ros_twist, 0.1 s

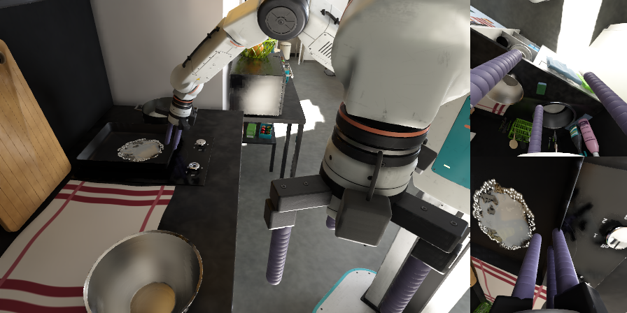R 428 -798 31, 20 -20 -96, -95 -27 -14, 24. L 641 -80 296, 0 0 -100, 0 100 0, 116. Camera 856 -11 570, -56 -60 -56, -74 67 3

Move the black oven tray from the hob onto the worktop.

right_twist: {linear: {x: 0.005, y: 0.004, z: -0.052}, angular: {x: 0.00, y: 0.00, z: 0.00}}
right_gripper: {position: 0.024}
left_twist: {linear: {x: 0.000, y: 0.000, z: 0.000}, angular: {x: 0.00, y: 0.00, z: 0.00}}
left_gripper: {position: 0.116}
